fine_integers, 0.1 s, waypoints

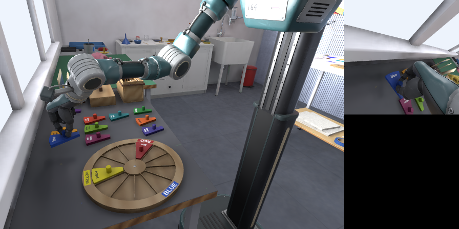R 630 -147 79, 0 0 -100, 67 -74 0, 1, tips 15 35 124, 16 59 125, 7 44 69, -10 40 61, -21 40 55. Base. Camera 573 451 425, -40 -79 -46, -90 42 6
62951,-14671,7939,-29277,-11284,-34,140,1520,3514,12409,1562,5933,12548,664,4375,6922,-1008,4028,6082,-2101,4030,5501,0,0,0

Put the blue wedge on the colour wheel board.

56285,-7622,8087,-24213,-19960,-40,0,1605,4302,12210,1686,5114,12303,666,4379,6578,-1006,4136,5731,-2106,4034,5269,-47,-54,-1
